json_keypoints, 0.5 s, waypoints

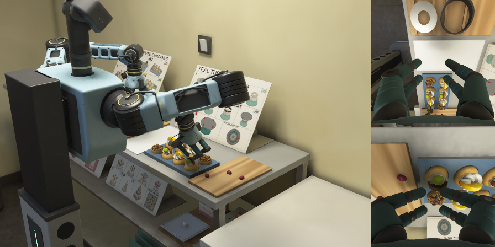R 415 -104 60, 29 0 -96, -1 100 0, 21, tips 19 -19 109, 19 19 109, -19 19 109, -19 -18 109. L 412 254 165, 0 0 -100, 100 0 0, 43, tips 19 30 131, 19 -30 131, -19 -30 131, -19 29 131. Base. Camera -552 -1180 774, 60 70 -37, 76 -65 -1
{"right": {"points": [380.0, -104.8, 174.5, 415.6, -125.0, 59.8, 415.1, -84.0, 59.8], "thumb": [18.5, -18.6, 109.1], "index": [18.6, 18.6, 109.1], "middle": [-18.6, 18.7, 108.9], "ring": [-18.6, -18.3, 108.9]}, "left": {"points": [412.4, 254.3, 285.2, 444.2, 254.1, 165.2, 380.7, 254.4, 165.2], "thumb": [18.9, 29.9, 131.1], "index": [18.6, -29.8, 131.3], "middle": [-18.6, -29.7, 131.1], "ring": [-18.6, 29.4, 131.2]}, "base": [0.0, 0.0, 0.000]}

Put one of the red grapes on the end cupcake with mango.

{"right": {"points": [462.2, -206.8, 164.5, 496.1, -229.0, 49.7, 498.3, -188.1, 49.8], "thumb": [18.5, -19.0, 109.3], "index": [18.6, 18.4, 109.6], "middle": [-18.6, 18.0, 109.1], "ring": [-18.6, -18.1, 109.1]}, "left": {"points": [412.5, 253.4, 285.4, 444.0, 253.5, 165.5, 381.2, 253.8, 165.4], "thumb": [18.9, 29.3, 130.4], "middle": [-18.6, -29.4, 131.1], "ring": [-18.6, 29.2, 131.2]}, "base": [0.0, 0.1, 0.000]}
